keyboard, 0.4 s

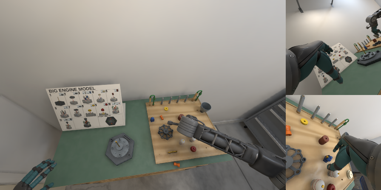R 275 643 256, 19 97 -12, 54 0 84, 34, tips 15 13 124, 15 80 125, 7 44 74, -10 40 66. L -390 571 16, 34 64 68, -27 76 -58, 96, tips 15 12 123, 21 -106 124, 4 -106 125, -13 -107 122. Base. Camera 721, 0 78 62, 100 0 0

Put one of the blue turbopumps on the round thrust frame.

R> d10 f3 w2 k1 e1 l1
